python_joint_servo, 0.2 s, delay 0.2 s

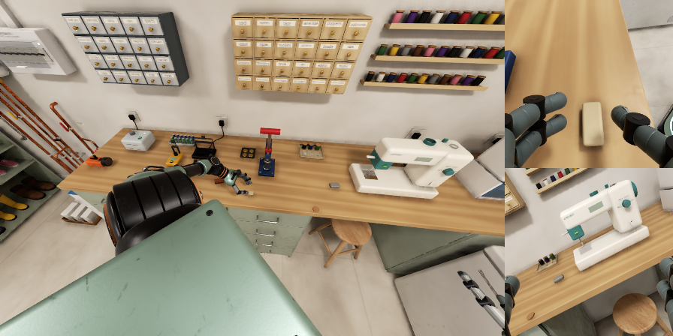R joints 5 27 88 100 -40 38, 627 -259 1171, 78 61 -15, 52 -77 -38, 126, tips 0 -75 146, 12 74 147, -12 74 147. L joints -15 53 66 117 -52 -17, 418 512 976, 54 -47 -69, -75 -64 -15, 41, tips 0 30 145, 12 -28 146, -12 -28 146. Torso joints 945. Camera 102 64 1707, 42 54 -73, 79 -62 0
right.servo_j([0.090, 0.474, 1.539, 1.738, -0.703, 0.664])
right.gripper.move(0.126)
right.move_thumb(0.000, -0.075, 0.146)
right.move_index(0.012, 0.074, 0.147)
right.move_middle(-0.012, 0.074, 0.147)
left.servo_j([-0.267, 0.933, 1.145, 2.036, -0.905, -0.298])
left.gripper.move(0.041)
left.move_thumb(0.000, 0.030, 0.145)
left.move_index(0.012, -0.028, 0.146)
left.move_middle(-0.012, -0.028, 0.146)
torso.move(0.945)

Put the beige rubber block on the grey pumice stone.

right.servo_j([0.091, 0.473, 1.539, 1.738, -0.704, 0.664])
left.servo_j([-0.232, 0.875, 1.107, 1.985, -0.888, -0.293])
left.move_index(0.012, -0.029, 0.146)
left.move_middle(-0.012, -0.029, 0.146)
